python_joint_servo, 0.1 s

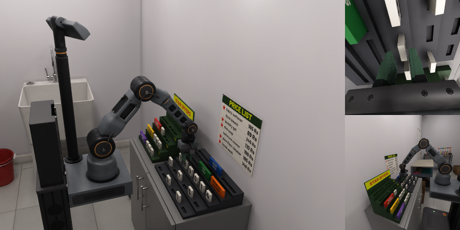R joints -2 33 106 1 41 -88, 508 18 109, 0 1 -100, -100 1 0, 25. Torso joints 523. Base. Camera -90 -1188 978, 35 84 -42, 93 -37 4
arm.servo_j([-0.035, 0.582, 1.849, 0.015, 0.712, -1.533])
arm.gripper.move(0.025)
torso.move(0.523)
base.move(0.000, 0.000, 0.000)

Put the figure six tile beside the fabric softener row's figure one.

arm.servo_j([-0.036, 0.591, 1.849, 0.014, 0.703, -1.532])
